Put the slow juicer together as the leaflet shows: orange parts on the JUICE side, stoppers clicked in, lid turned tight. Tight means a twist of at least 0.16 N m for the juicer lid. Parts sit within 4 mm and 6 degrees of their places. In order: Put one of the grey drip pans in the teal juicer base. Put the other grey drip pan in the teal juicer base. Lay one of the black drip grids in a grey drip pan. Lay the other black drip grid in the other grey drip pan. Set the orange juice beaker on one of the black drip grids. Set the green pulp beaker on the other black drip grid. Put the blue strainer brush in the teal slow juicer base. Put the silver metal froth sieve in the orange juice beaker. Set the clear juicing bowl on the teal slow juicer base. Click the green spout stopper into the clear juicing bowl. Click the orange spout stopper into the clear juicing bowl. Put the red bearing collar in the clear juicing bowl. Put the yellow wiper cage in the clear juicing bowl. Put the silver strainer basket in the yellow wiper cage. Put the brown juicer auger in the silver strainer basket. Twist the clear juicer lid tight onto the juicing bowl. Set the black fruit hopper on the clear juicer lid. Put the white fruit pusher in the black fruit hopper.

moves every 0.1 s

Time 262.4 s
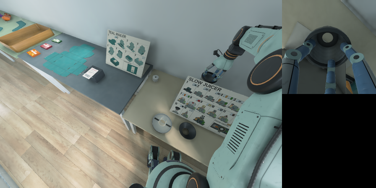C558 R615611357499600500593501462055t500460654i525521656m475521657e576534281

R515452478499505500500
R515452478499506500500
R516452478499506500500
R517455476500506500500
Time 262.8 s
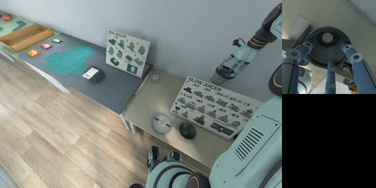C558 R622590347499600500589500455055t500460654i525521656m475521657e577527274

R519457472500506500500
R523467466499507500500
R527477460499509500500
R529488457499510500500
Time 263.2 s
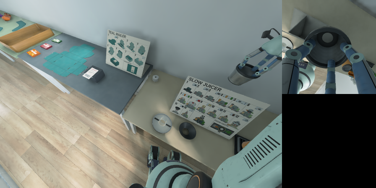C558 R632575332499600500584501445055t500460654i525521656m475521657e578521265

R531494455499511499500
R531498454499511499500
R531499453499510500500
R531500453499510500500
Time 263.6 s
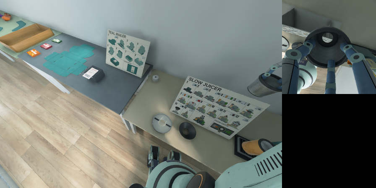C558 R645574312499600499574500432055t500460654i525521656m475521657e580517256

R530500455500511500500
R530502454500511499500
R530502455499510499500
R530502454499510500500
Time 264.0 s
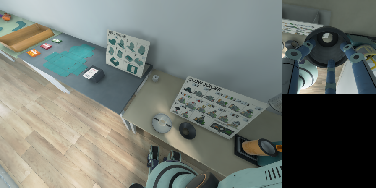C558 R658575292500600500562500421055t500460654i525521656m475521657e584515249

R531503454499510500500
R531503454499511500500
R530503455499511499500
R529503455499510499500
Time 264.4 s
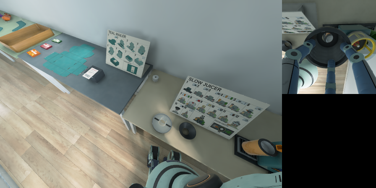C558 R672576272499600499548500412055t500460654i525521656m475521657e591517244

R530503454499510499500
R530504454499510500500
R530504454499511500500
R528507459499510499500
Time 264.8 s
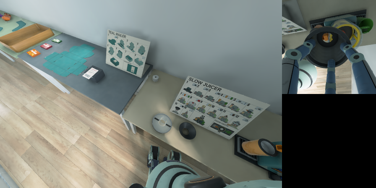C558 R685578251499600499533499406055t500460654i525521656m475521657e601521238

R524510464499508499500
R517511473500506499500
R511510483500504500500
R505506492
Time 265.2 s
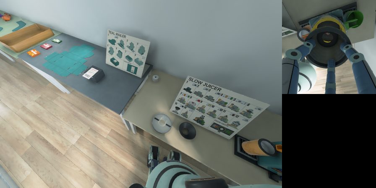C558 R693582239499600499524499403055t500460654i525521656m475521657e608526233

hold
R500500500499500499500
hold
hold
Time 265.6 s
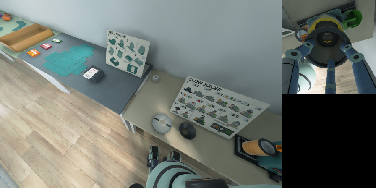C558 R694583238500600498524498403055t500460654i525521656m475521657e608526233

R498505501
R497510500
R497511500
R498510500
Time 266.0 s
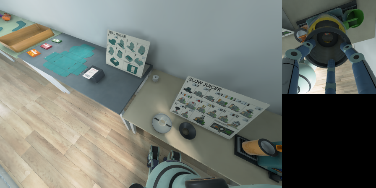C558 R693586238500600498524498403055t500460654i525521656m475521657e607525233

R498511500
R499513500
R500517500
R500521500
